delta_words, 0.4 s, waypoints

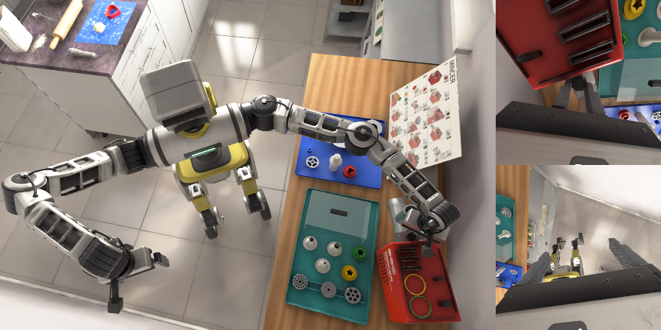R -339 816 95, 0 100 0, -95 0 -31, 110. L 432 1056 225, 0 100 -2, -85 1 52, 26. Base. Camera 2076, -8 90 42, 100 9 0

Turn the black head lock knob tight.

R right 0 L left 5 ccw 40 open 15 B500500500
